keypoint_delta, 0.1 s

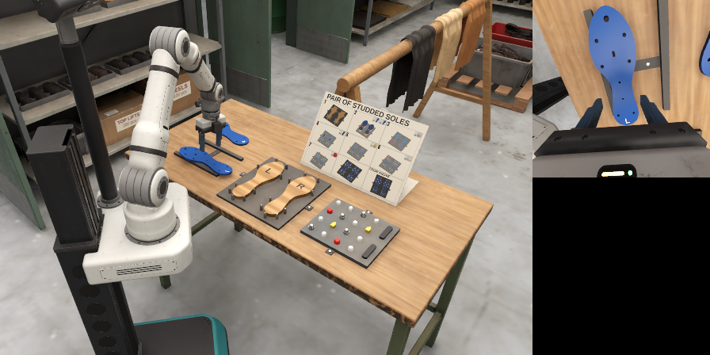R -217 946 1490, -8 99 -9, 72 12 68, 68. Base. Camera 1022, 0 59 80, 100 0 0

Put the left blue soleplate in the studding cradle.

R496519510500501500497500504 B500500500
